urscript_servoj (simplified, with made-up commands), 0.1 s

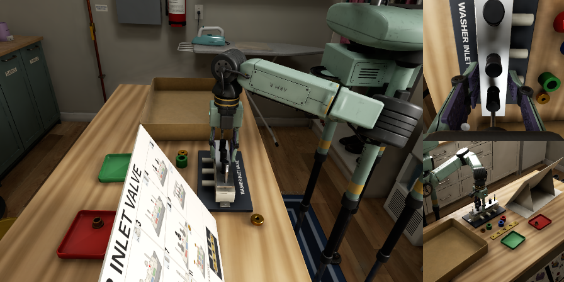R joints -92 106 72 117 68 98 61, 574 204 956, 0 0 -100, 100 0 0, 41. Torso joints 611. Base. Camera 638 844 1383, -4 -85 -52, -100 2 4
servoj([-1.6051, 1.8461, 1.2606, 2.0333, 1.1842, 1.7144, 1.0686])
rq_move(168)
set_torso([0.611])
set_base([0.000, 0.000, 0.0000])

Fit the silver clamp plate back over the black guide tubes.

servoj([-1.6052, 1.8448, 1.2623, 2.0345, 1.1859, 1.7132, 1.0683])
rq_move(142)
